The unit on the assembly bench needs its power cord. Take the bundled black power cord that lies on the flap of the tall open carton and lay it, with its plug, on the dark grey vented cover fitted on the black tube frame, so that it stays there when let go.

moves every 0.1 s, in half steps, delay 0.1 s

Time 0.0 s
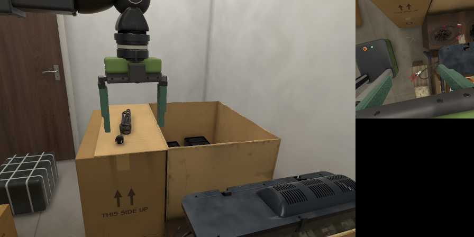C520 R475548364500600500593500536110e452481355

hold
R499500508502502500500
R497500519504502501500
R492500546509506505500
R488498575515510506500
R485496606524514508500
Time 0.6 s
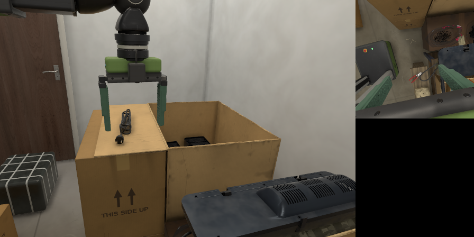C520 R475548367499600502594500535110e452481356

R483492629528516509500
R484488643532518509500
R483484651532518509500
R486482655534518507500
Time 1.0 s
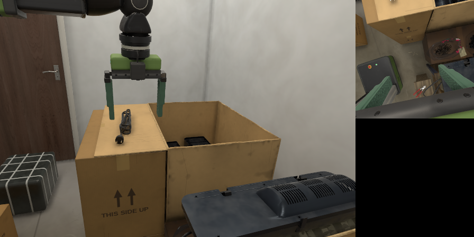C520 R472547388495598518597500526110e453481367

R486478655534518507500
R487476654534516507500
R489472654531514505500
R487470654531514505500
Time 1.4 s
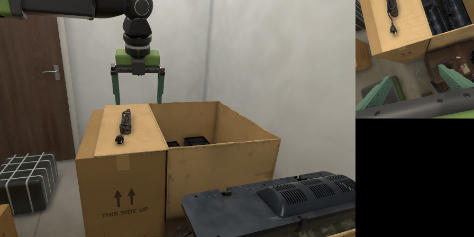C520 R470544410494594533598500517110e452481375

R487468652531512503500
R485468651531512503500
R483468651529510503500
R479466650529508503500
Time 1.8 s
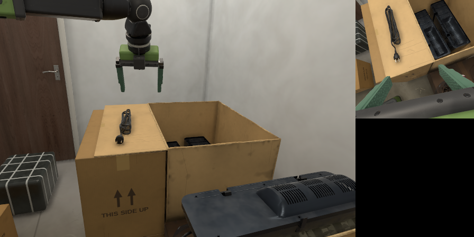C520 R468539434495588547599500510110e451480388

R474464648527506502500
R470464647525506502500
R464466646522504500500
R457466643522502500500
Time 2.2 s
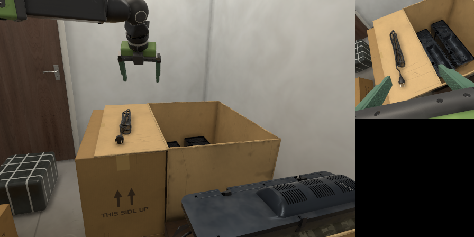C520 R465535458496580559600500506110e448481402

R451468640520500501500
R442470638518498501500
R435474635516494501500
R427476630514492500500
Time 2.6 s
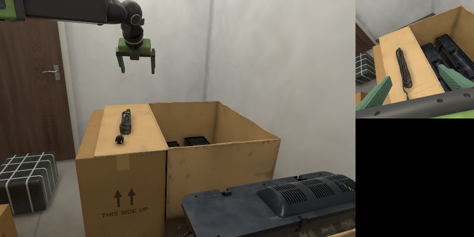C520 R457530480496573568600500506110e443481417

R420480625510490500500
R416484616508490501500
R418488601506488501500
R430492579504488501500
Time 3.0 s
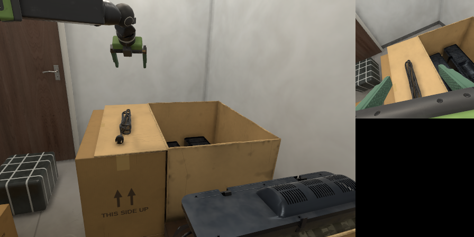C520 R444527502492569572599500511110e433480436

R447496556
R467498534502494500500
R481498517
hold
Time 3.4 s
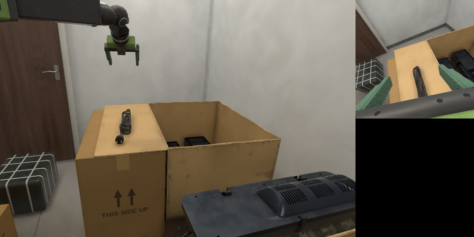C520 R435526511489568572599500516110e429480443

hold
hold
hold
R500506500e502508500
R500514500e502516500
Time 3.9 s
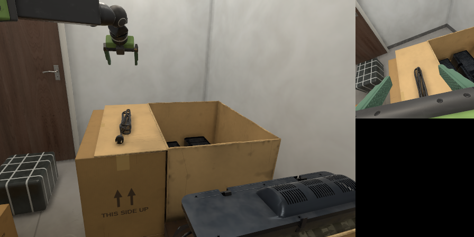C520 R435526512488568572599500516110e429480443

R500526500e502526500
R500536500e502538500
R500548500e500546502
R500558500e501554504
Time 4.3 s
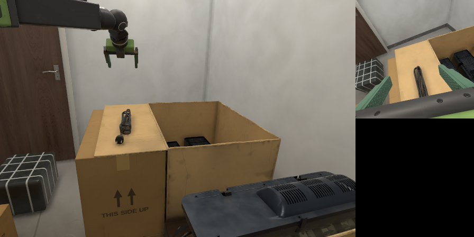C520 R435530512488568572599500516110e429484443

R500570502e501558506
R500572502e501560508
R500572502e501560506
R500568500e500560502
